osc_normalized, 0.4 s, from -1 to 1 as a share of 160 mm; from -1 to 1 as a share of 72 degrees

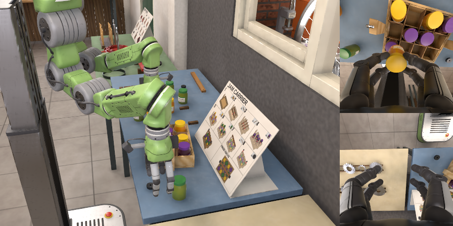R 296 -569 240, 0 0 -100, 0 100 0, 66, tips 18 -41 147, 18 41 147, -18 41 147, -18 -41 147. L 382 -31 185, 0 1 -100, 2 -100 -1, 27, tips 19 21 145, 18 -22 145, -18 -21 145, -18 21 145. Base. Camera 157 -1266 841, 21 85 -48, 97 -24 -1

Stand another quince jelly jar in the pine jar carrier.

[0.001, -0.002, -0.001, 0.000, 0.000, 0.000, -0.05, 0.000, 0.000, 0.000, 0.000, 0.000, 0.000, 0.000, 0.000, 0.000, 0.000, 0.000, 0.000, -0.087, -0.607, 0.021, -0.002, -0.005, -0.131, 0.81, 0.000, 0.000, 0.000, 0.000, -0.006, 0.000, 0.000, 0.000, 0.000, 0.000, 0.000, 0.000, 0.000, 0.000, 0.000]
